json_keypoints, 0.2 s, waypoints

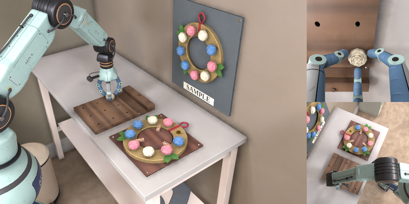R 378 402 21, 0 0 -100, 17 99 0, 46, tips 0 -31 146, 27 16 146, -27 15 146. Base. Camera 253 -860 790, 22 81 -55, 96 -27 -2
{"arm": {"points": [377.5, 402.1, 140.7, 371.9, 369.5, 20.7, 383.3, 434.7, 20.7], "thumb": [0.0, -30.9, 146.3], "index": [27.0, 15.8, 146.5], "middle": [-27.0, 15.3, 146.2]}, "base": [0.0, 0.0, 0.000]}

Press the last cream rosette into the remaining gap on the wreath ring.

{"arm": {"points": [377.4, 401.6, 138.1, 372.5, 373.0, 18.1, 382.6, 430.5, 18.1], "thumb": [0.0, -26.9, 146.3], "index": [23.0, 13.8, 146.5], "middle": [-22.9, 13.3, 146.2]}}
